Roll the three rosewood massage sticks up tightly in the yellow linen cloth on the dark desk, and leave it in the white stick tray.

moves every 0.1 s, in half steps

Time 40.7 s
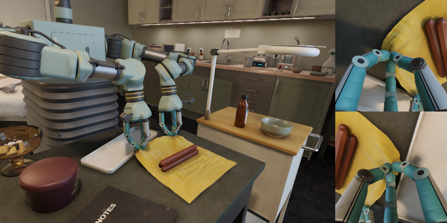C518 R484580399515598486430521568000t500495648i509505647m494503648e424509361 L512580427515598486570479432001t500505647i509495647m492494647e527519501

R467494528 L467494528500498500500
R487486507504510500500 L489484509500488504500
R512472487506522501500 L512472487501476506500
R536458466512538501500 L534456464501460512500
R550450451514552502500 L550448449500446514500
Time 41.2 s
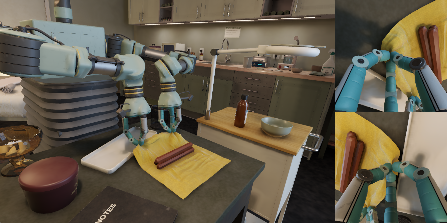C518 R485576398513598487439518577000t500495648i509505647m494503648e424507361 L513576427513598488580482442001t500505647i509494647m492494647e527518501

R556454446516570502500 L554454446500430516500
R554466448516584500500 L554464446500416516500
R552478451516594500500 L550480449500408516500
R550490453516598500500 L548488453498402516500
R547496455514600500500 L545494455500400514500e486520442
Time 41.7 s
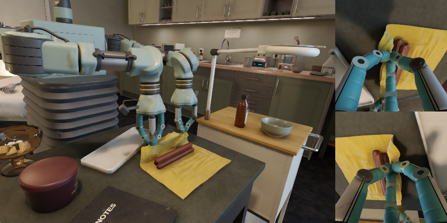C518 R496571388507600493492507599000t500495648i509505647m494503648e427507364 L524571417507600494600493496000t500504647i507494646m492494647e526516491

R547498455514600502500 L546496453501400512500
R547500455512598501500 L544500453503402512500
R547502455512594503500 L543504455503406510500
R541514460509584505500 L537514460505416509500e479504435
R534524468508572505500 L532524467505428507500e478508441
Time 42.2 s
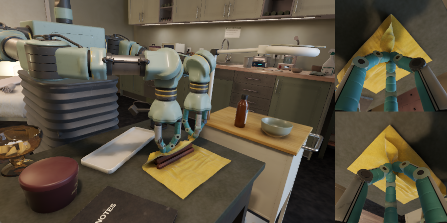C518 R505572379501600499553500585000t500495648i509505647m494503648e433510371 L532572408501600499582500557000t500505647i507494646m492494647e523519479

R525530477504552502500 L523530474504448504500e481510454
R516530484502536500500 L516530482502464502500
R507522491i471484478 L507522491
hold
hold
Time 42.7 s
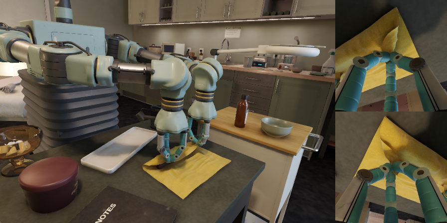C518 R509577377500600500569500572000t500495648i509505647m494503648e437514377 L535577405499600500569500572000t500504647i507494646m492494647e521521474

hold
R496498502498500500500
hold
hold
R496496500500500500500
hold
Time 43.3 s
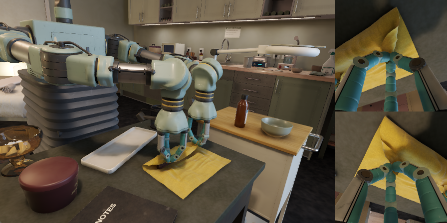C518 R509577377500600500569500572000t500495648i509505647m494503648e438514377 L535577405499600500569500572000t500504647i507494646m492494647e521521474

hold
hold
Rt500521486i475486481m525487480 L498496498t500480487i479514484m524514482
R498498498500496500500t500504494i490495492m509496491 L500496496500502498500t500497495i494506493m509506492
R505498489494480499500t500486498i509505498m489507498 L511496491498520496500t500517499i511495500m490495499
R513498475488458499500t500478500i516509500m482512500 L524498485499542492500t500523501i518490502m484491500
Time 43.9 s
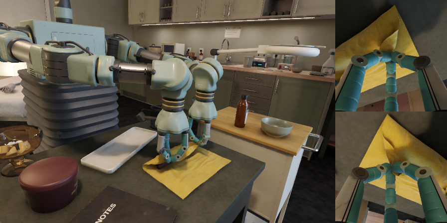C518 R509577375500600499565501576007t500489645i511506644m491505645e438514378 L536577404500600500573500569008t500512646i510495644m489494645e520521473

R518498466482440498500t500477500i518511501m480513501 L534498480499560490500t500521500i520487503m482489501
R522500462478430500500t500486501i512507502m487508502 L539502476501572488500t500512500i512493502m489493501
R523504456476420499500t500496500i504503501m495503501 L543506475502582486500i504497500m496498500
R525508455474412499500 L545508473500588484500
R523506456472408499500m501500500 L543506473500594482500
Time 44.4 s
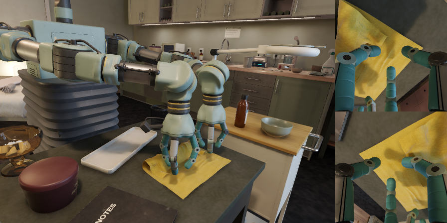C518 R515578367505599485521514597042t500471647i525515647m475515647e441512383 L545579399508600498597493524041t500529646i525486646m475485646e519518468

R523502460472406499500 L539500474500594482500
R520496464472406499500 L535494474500596482500
R520490464472406499500 L535490472500596482500
R520488464472406497500 L535488472500596482500
R520488466472408497500 L535488474500594482500
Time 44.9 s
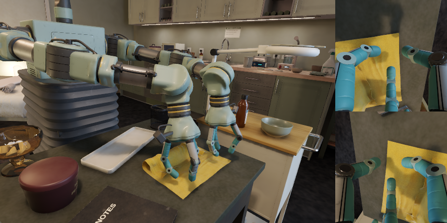C518 R520578359519595474460532586042t500471647i525515647m475515647e439512380 L553578393516598490590481461041t500529646i525485646m475486646e518516465

R515490470476422497500 L531490477500580486500
R511492477482438498500 L522492482499562488500
R506492487488462499500 L511494489501540492500
hold
L500494500500508498500
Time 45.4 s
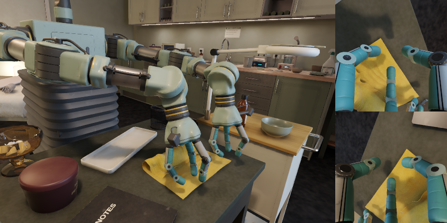C518 R523577355529592472434540564042t500471647i525515647m475515647e436512374 L557578390517597484570476433041t500529646i525485646m475486646e517515464

hold
hold
hold
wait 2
R494498501 L494496503
hold
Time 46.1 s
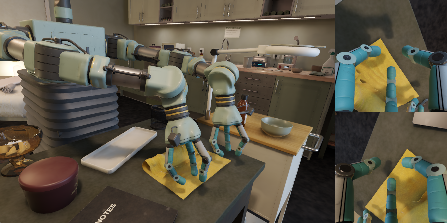C518 R523577355529592472434540564042t500471647i525515647m475515647e436512374 L557577390517597484570476432041t500529646i525485646m475486646e517514464

hold
hold
hold
R492516503504500502500 L492516501
R490534503506502505500 L490536501500502500500
R489546505 L488548499
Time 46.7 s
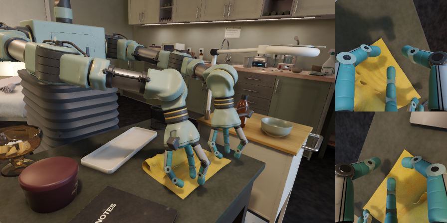C518 R522580355527592474434538565041t500471647i525515647m475515647e436513375 L556580390517597484569476432041t500529646i525485646m475486646e517516464

R491544505504502504500 L488544499
R495534508 L486534498
R496524514 L482522498
R499512524 L472512497
R501506530m499500500 L466504494
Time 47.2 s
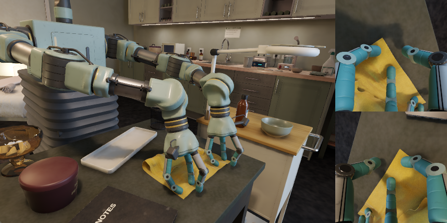C518 R522586357526593474434537565040t500471647i525512646m477513646e437517378 L554586389517597483569476432040t500529646i525487646m476486646e516520464

R501504528
L482502498m499499501
Ri499504500m497502501
Rm497503501 Li500498501
Ri499505501 L494502501m497498501
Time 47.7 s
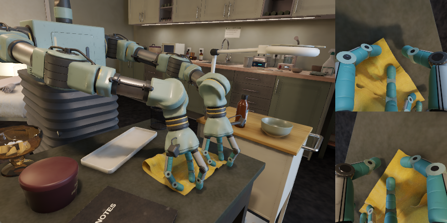C518 R523586360526593474434537565039t500471647i525512646m477512646e438517379 L551586389517597484569476432039t500529646i525488646m477487646e516520464

Ri499505501m496504502 Li499497501m497498502
Lm496497502
Ri499506501m495504502 Li499496501
hold
Rm495505502 Li500496501m495497502
R496504504t500505500i496500501m502500501 Lt500496500i495500500m502501501
R496506504i497499501m503499501 L496504502i495501500m503502500
R496508504t500505500i496498501 L496506502t500496500m504502500
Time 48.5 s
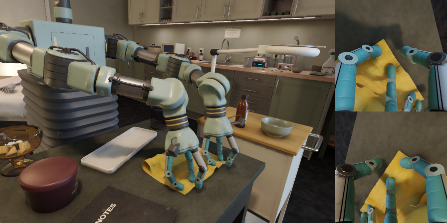C518 R523586360526593474434536565035t500475647i522512646m477512646e438517379 L551586389517597483569476432035t500526646i522488646m478488646e516520464

R496510502t500505500i496498500m504499500 Lt500496500i496502500m504502500
Rt500505500i495499500m505499500 L500506502t500496500i496502500m504501500
Rt500505500i495499500 L498506500t500496500m504501500
R496508500t500505500m504499501 Lt500496500i497502500m504501500
Rt500505500i496500501m503500501 Lt500496500i497501501m503501501
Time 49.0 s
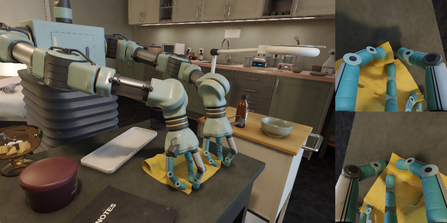C518 R523586360526593474434536565021t500482647i517508646m483508646e438518379 L551587389517597483569476432023t500520646i517491646m484491646e516520464

Rt500505500i496500501m503500501 Lt500496500i497501501m503501501
Rt500505500i496500501m504500501 Lt500496500i497501501m503501501
Rt500505500i496499501m504500501 Lt500496500i496501500m504501500
Rt500505500i496499501m504499501 Lt500496500i496501500m504501500
Rt500505500i496499501m504499501 Lt500496500i496501500m504501500
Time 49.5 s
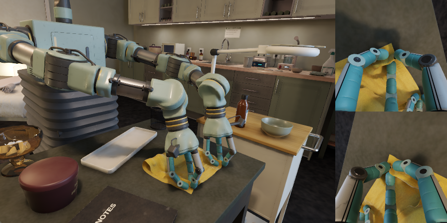C518 R523587360526593474434536565007t500490647i511505646m488505646e438518379 L551587388517597483569476432011t500514646i512494646m488494646e516520464

Rt500505500i495499501m504499501 Lt500496500i497501501m503501501
Rt500506499i495499500m505499500 Lt500496500i497501501m503501501
Rt500507499i494498500m505498500 Lt500496500i497501501m503501501
Rt500503498i495499499m506498499 L500504502t500495500i496502500m504502500
Rt500510495i490495495m510496495 Lt500495500i495502500m504502500
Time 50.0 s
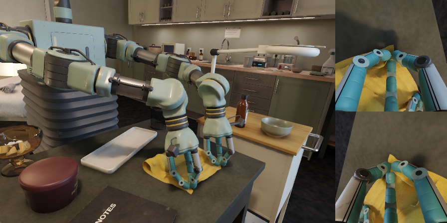C518 R523586360526593474434537565003t500491649i509504648m490504648e438518379 L551587388517597483569476432003t500509647i509496647m492496647e516520464

Rt500519489i479489486m520490487 Lt500494500i495502500m505502500
Rt500526484i471485477m528485478 Lt500499499i494503499m501500499
Rt500526484i471485477 Lt500491495i490506494m510506494
Lt500482490i480512486m521512486
Lt500475485i472516478m529516478
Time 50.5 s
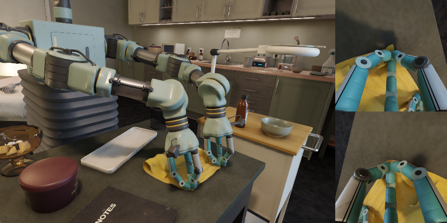C518 R523587360526593474434537565000t500493648i508501647m493503646e438518379 L551587388517597483569476432001t500508648i507496647m492496647e516520464

Lt500475485i472516477m530516477
hold
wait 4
R494496499 L498498504
R494490499 L498490504
R494478499 L498478504
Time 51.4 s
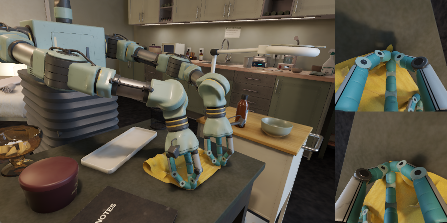C518 R523587360526593474434536565000t500493648i508500646m493503646e438518379 L551587388517597483569476432000t500507647i507496647m492495647e516520464

R496466500 L498466504
R496460502t500525484 L498460502m529517477
R494464501 L496464502
R494476501 L498474502
hold
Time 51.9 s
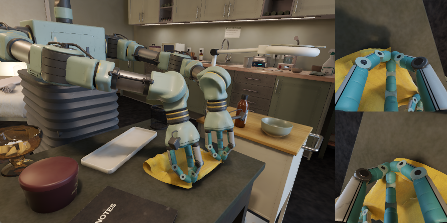C518 R523581360526593474434536566000t500493648i508500646m493503646e437514377 L551581389517597483569476432000t500506647i507496647m492495647e517517465

hold
hold
hold
R485484512500492504500 L485484512502510500500
R471470525501482508500e488488479 L471470523506520501500
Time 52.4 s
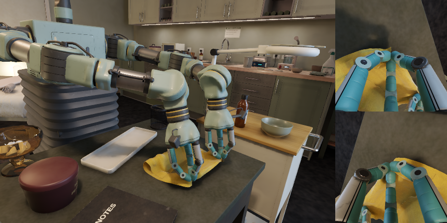C518 R522580361525593475432536564000t500493648i508500646m493503646e437514377 L550580389517597484568477430000t500506647i507496647m492495647e518516465

R455452541500470514500 L455454539510530499500
R446442554502462518500 L442444550512540499500e525470549
R439436560500450522500 L435440557514550500500
R437442563501440526500 L431444561516560502500
R437460563499426528500 L433460559518574500500
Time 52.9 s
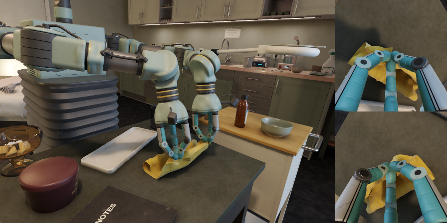C518 R512570372519596482412525540000t500493648i508500646m494503646e432505369 L540570399513598487543483411000t500507647i507496647m493495647e523510476

R441476562499414530500 L433476555520588500500
R441490560501406530500 L436490551520596500500
R441496560503402528500 L436496551520600502500
R441500560505400527500 L436502553518602504500
R441506560505400523500 L435506555516600504500
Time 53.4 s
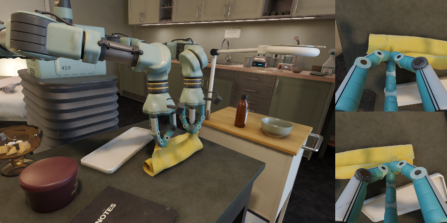C518 R501568384509599492402507479000t500493648i508500647m494503646e430498367 L527568410506600494480495402000t500506647i507496648m493495647e525504483

R446516554508406521500 L440516550513592506500
R452524547510418517500 L449524545513582506500
R464534536508434515500 L460532534509566507500
R471538527507450511500 L471538525508550505500i472517477
R480540520505466507500 L478540518504536504500
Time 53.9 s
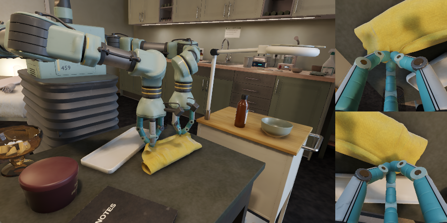C518 R493574392501600499424500435000t500494648i508500647m494503646e429499366 L519574418501600499436500423000t500506647i507495648m493495647e526503487

R484536514504476502500 L483536512504524502500
R489526509 L487524509502514500500
hold
L496502502
hold
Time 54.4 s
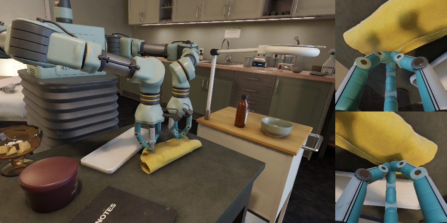C518 R492579394500600500429500429000t500494648i508500647m494503646e429502366 L517578419500600500430500429000t500506647i507495648m492495648e526505487

hold
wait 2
L498498498
R498498500 L500498498
hold
hold
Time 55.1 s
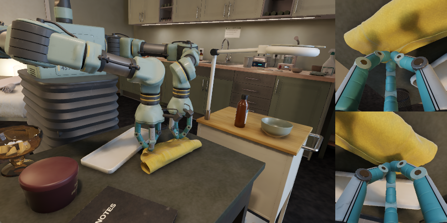C518 R492579394500600500429500429000t500494648i508500647m494503646e429502366 L518579419500600500430500429000t500506647i507495648m492495648e526506487

hold
Ri472488479 L496496502m529517477
R494496501t500514490i481493486m516491487 L494496503t500487490i482511485m519512485
R481496506t500495497i499504496m499501497 L490496513t500505497i500501495m501501495
R471494511t500483499i513511500m486509501 L488496521t500518499i514492499m487493499
R466480514t500480500i515513501m483510502 L485492528t500519500i517490500m484491500
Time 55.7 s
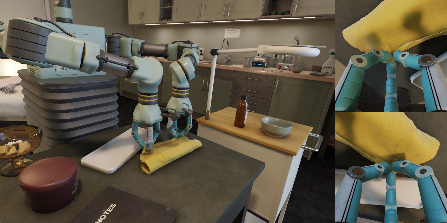C518 R490578395500600500429500429013t500484646i513506645m488507645e428502365 L517579421500600500430500429014t500517645i512493645m488493645e527505488

R469462511i515512502m483510502 L483484528t500517502i516490502m484490502
R472446495500504500500t500494500i507506501m492504501 L488466521t500506501i508496501m492495501
R473438473500510500500i502502500m498501500 L491452507i502499500m498499500
R466444442500522500500 L494450485500490500500t500499500
R457450415500530500500e441478451 L496458463502480502500t500499500i499500500
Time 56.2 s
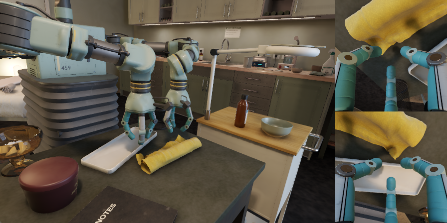C518 R484569391500600500425500434037t500474646i523514646m477513646e423496361 L515572423501600500431500427037t500527647i523487646m477487646e527502491

R448456393500538500500 L495472439504466502500
R444458385500540500500 L497484421504458502500
R443460381500542500500 L496490411506452503500
R443460383500542500500 L496494411506450503500
R444462387500540502500 L495494415504452502500
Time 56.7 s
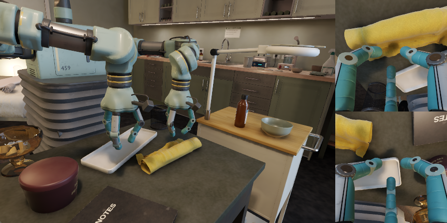C518 R474561368500600500410500457037t500474646i523514646m477513646e408492350 L515570407498600504455502411037t500526647i522487646m477487646e523501477

R447464397500536502500 L495494423504458502500
R457470417500530502500 L495494439502466500500
R469476438500522500500 L497496455502474500500
R480486464498514500500 L499496474
hold
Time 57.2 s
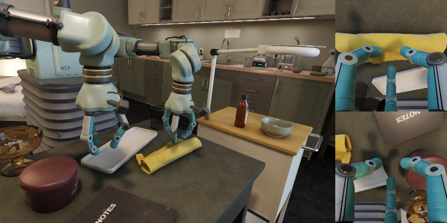C518 R467557354500600500404500473037t500474646i523514646m477513646e397489346 L514569396496600505474504404037t500526647i522487646m477487646e518502465

hold
R500496502 L498498502
R500496504500500500500
hold
Lt500509500i508496500m493496500
Lt500517500i515492500m486491500
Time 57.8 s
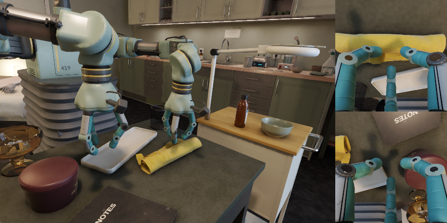C518 R466557354500600500404500474037t500474646i523514646m477513646e397488345 L514569396496600505474503403039t500528647i524486646m476486646e518502464

L500508502t500521500i518490500m482489500
L502526502i514492500
L502548502
L502566502500502500500
L502570504e493558491
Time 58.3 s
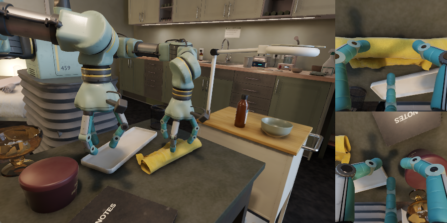C518 R466557354500600500404500474037t500474646i523514646m477513646e397488345 L514575396496600505474504403080t500548647i542476647m459476646e517506464

L502562504e493554491
L500548504e494540497
R498498502 L497536506
L495524506
hold
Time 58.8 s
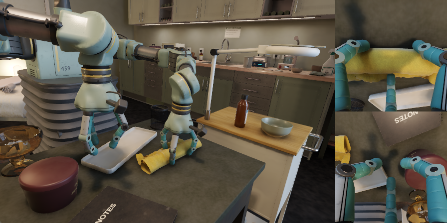C518 R466557354500600500404500474037t500474646i523514646m477513646e397489345 L515585397496600505474504404081t500549647i542476647m458476646e517513464

hold
hold
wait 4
L500496504
hold
hold
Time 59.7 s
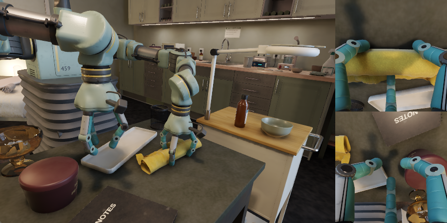C518 R466557354500600500404500474037t500474646i523514646m477513646e397489345 L515586397496600505474504404081t500549647i542476647m458476646e517514464

hold
hold
Lm512507501
Lm511506502
Lm511507501
Lm512507500
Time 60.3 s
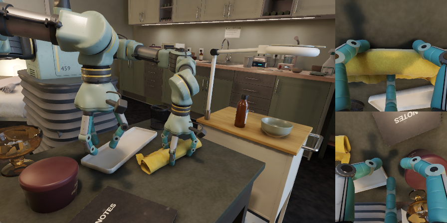C518 R466557354500600500404500474037t500474646i523514646m477513646e397489345 L515586397496600505474504404072t500549647i542476647m469482648e517514464

Lm512507499
hold
hold
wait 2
L498484502
L498468502
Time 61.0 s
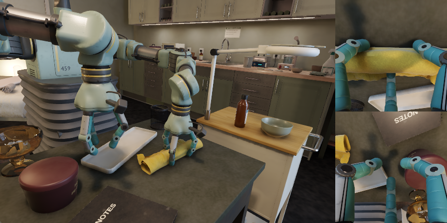C518 R466557354500600500404500474037t500474646i523514646m477513646e397489345 L514586397496600505474504404068t500549647i543477647m476486648e517514464

L498450502
L498442502
L498444502
L498454502
L500468502
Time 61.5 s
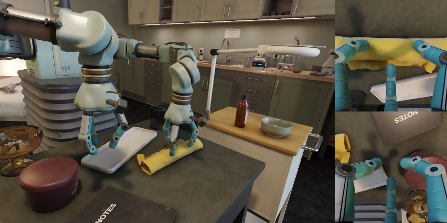C518 R466557354500600500404500474037t500474646i523514646m477513646e397489345 L514577397496600505474503404065t500549647i542476647m480488647e518508464

hold
hold
hold
L498498504
hold
hold
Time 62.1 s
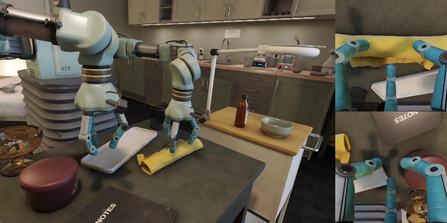C518 R466557354500600500404500474037t500474646i523514646m477513646e397489345 L514575397496600505474504404065t500549647i542476647m480488647e518506465

hold
Lm489494500
hold
Lm489494500
Lm489494500
hold
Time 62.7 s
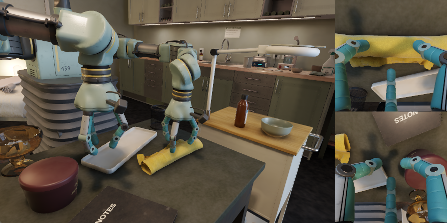C518 R466557354500600500404500474037t500474646i523514646m477513646e397489345 L514575397496600505474504404074t500549647i542476647m468482647e518506465

hold
hold
hold
hold
L502516496496502498500
L507538493494504495500
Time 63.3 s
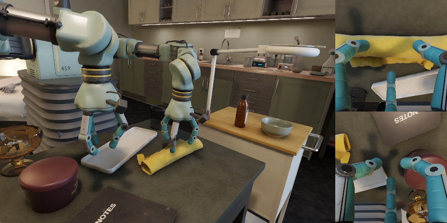C518 R466557354500600500404500474037t500474646i523514646m477513646e397489345 L515575397496600504473503404078t500549647i542476647m463479647e518507465

L507554493
L505558494
L500548500
L496538504
L495520506
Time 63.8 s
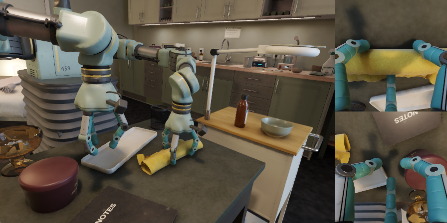C518 R466557354500600500404500474037t500474646i523514646m477513646e397489345 L516585396498600503472502404078t500549647i542476647m463479647e517513464

hold
hold
L498498502
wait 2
Lm512506501
hold
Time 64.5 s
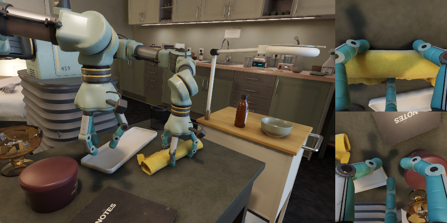C518 R466557354500600500404500474037t500474646i523514646m477513646e397489345 L515587396498600502472502404075t500549647i542476647m467481648e517514464

Lm512507500
Lm511507499
Lm508505499
hold
hold
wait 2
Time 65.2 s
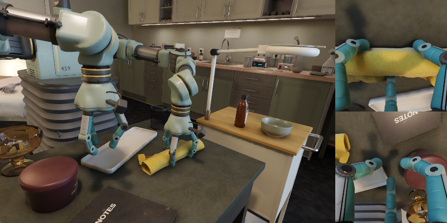C518 R466557354500600500404500474037t500474646i523514646m477513646e397489345 L515587396498600503472502404068t500549647i543476647m476486648e517514464

L500484502
L500468502
L500452502
L498442502
L498442502
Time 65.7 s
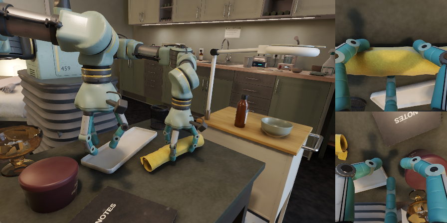C518 R466557354500600500404500474037t500474646i523514646m477513646e397489345 L515580396498600502472502404068t500549647i543476647m476486648e518510465

L498450502
L498466504
hold
hold
hold
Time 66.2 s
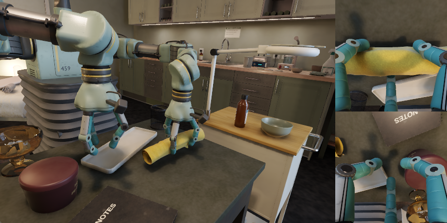C518 R466557354500600500404500474037t500474646i523514646m477513646e397489345 L515575396498600502472502404068t500549647i543476647m476486648e518506465

hold
hold
hold
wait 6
L477498504500488500500
L455500507500474500500
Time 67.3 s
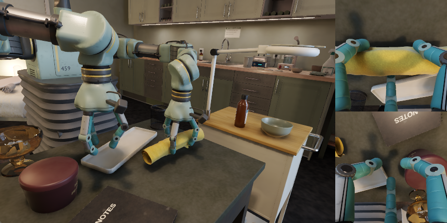C518 R466557354500600500404500474037t500474646i523514646m477513646e397489345 L514575396498600502474502403068t500549647i543476647m476486648e518506465

L422504511500454500500e500526504
L399504517500444500500e498534500
L389506522500446500500
L388504528500458500500
L394504534500474500500
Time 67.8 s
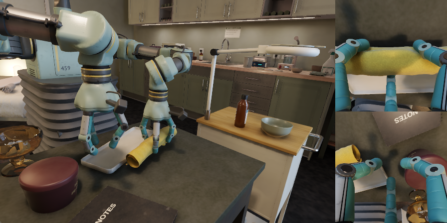C518 R466557354500600500404500474037t500474646i523514646m477513646e397488345 L495577400498600502506502400068t500549647i543476647m476486648e518512466

L399504539
L407506540500494500500
L415510537
L426516534
L434522531
